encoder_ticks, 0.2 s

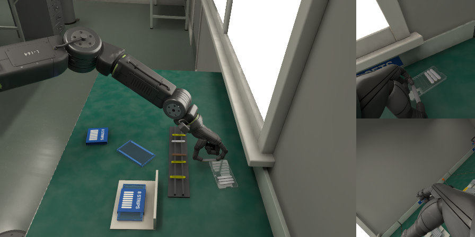R joints 46 42 -32 121 82 -37 74, 486 -30 322, -15 98 -10, 98 16 8, 81, tips 13 -10 103, 18 89 104, 3 90 105, -11 90 102, -24 88 86. L joints 74 102 -104 70 105 -23 31, 340 745 29, 30 -17 -94, -49 -87 1, 25, tips 13 -13 91, 13 -65 92, 5 -36 58, -8 -35 51, -18 -34 47. Torso joints 649. Base. Camera 740 303 630, -63 49 -61, 58 81 5
2568,2532,1689,3419,2983,1623,2892,81,13,-10,103,18,89,104,3,90,105,-11,90,102,-24,88,86,2894,3214,869,2844,3240,1785,2397,25,13,-13,91,13,-65,92,5,-36,58,-8,-35,51,-18,-34,47,649,0,0,2048

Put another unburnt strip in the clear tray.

2567,2532,1689,3420,2983,1623,2891,81,13,-10,103,18,89,104,3,90,105,-11,90,102,-24,88,86,2870,3093,871,2707,3244,1789,2453,22,13,-15,90,13,-62,91,5,-36,58,-9,-35,51,-18,-34,47,649,0,0,2048
